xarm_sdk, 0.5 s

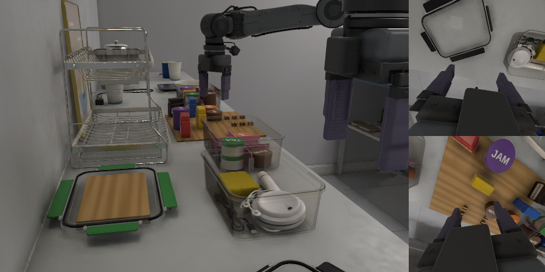R 397 -366 110, 0 0 -100, 63 -78 0, 73. L 419 409 197, 0 0 -100, 0 -100 0, 94. Base. Camera 674 758 324, -20 -93 -29, -98 21 0
right.set_servo_cartesian([397.4, -366.4, 110.4, -179.8, -0.2, 38.9])
right.set_gripper_position(656)
left.set_servo_cartesian([418.7, 409.4, 197.1, 180.0, 0.0, 0.0])
left.set_gripper_position(850)
base.move(0.0, 0.0, 0.0)

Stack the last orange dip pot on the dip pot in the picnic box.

right.set_servo_cartesian([385.0, -486.4, 109.4, -179.9, 0.2, 37.2])
left.set_servo_cartesian([418.8, 409.3, 197.1, 180.0, 0.0, 0.0])
